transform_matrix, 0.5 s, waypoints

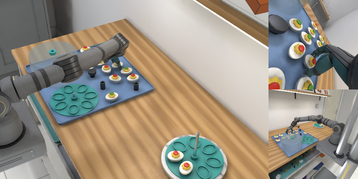R 628 252 27, 21 -2 -98, 9 100 0, 49, tips 13 9 105, 20 70 105, 6 70 106. Base. Camera 30 -991 1021, 37 67 -64, 88 -48 0
matrix: -0.974 0.090 0.206 0.628 0.087 0.996 -0.022 0.252 -0.207 -0.004 -0.978 0.027; gripper: 0.049; thumb: 0.013 0.009 0.105; index: 0.020 0.070 0.105; middle: 0.006 0.070 0.106
base: 0.000 0.000 0.000

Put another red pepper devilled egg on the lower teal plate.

matrix: -0.974 0.090 0.207 0.627 0.087 0.996 -0.023 0.252 -0.208 -0.004 -0.978 0.025; gripper: 0.039; thumb: 0.013 0.013 0.105; index: 0.020 0.065 0.105; middle: 0.006 0.064 0.106
